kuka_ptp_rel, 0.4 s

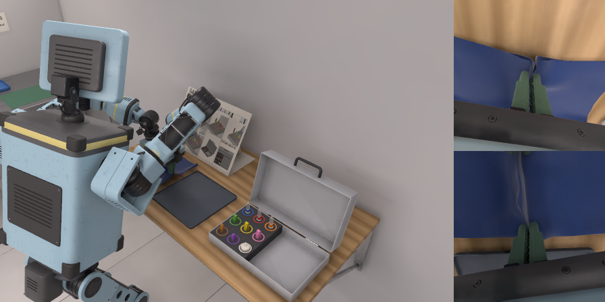R joints 140 18 -142 113 -69 36 170, 428 -105 40, 1 14 -99, 99 -15 -1, 3. L joints 113 13 -107 92 -82 68 142, 456 -4 39, -6 -12 -99, 92 -40 -1, 4. Torso joints 462. Base. Camera -615 -921 1022, 74 38 -56, 46 -89 0

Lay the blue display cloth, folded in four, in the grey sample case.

R: PTP_REL {A1 8.68, A2 5.21, A3 7.19, A4 0.75, A5 9.99, A6 12.01, A7 -6.52}
R: GRIP(0.0)
L: PTP_REL {A1 7.73, A2 1.35, A3 6.08, A4 1.31, A5 7.30, A6 7.97, A7 0.69}
L: GRIP(5.0)
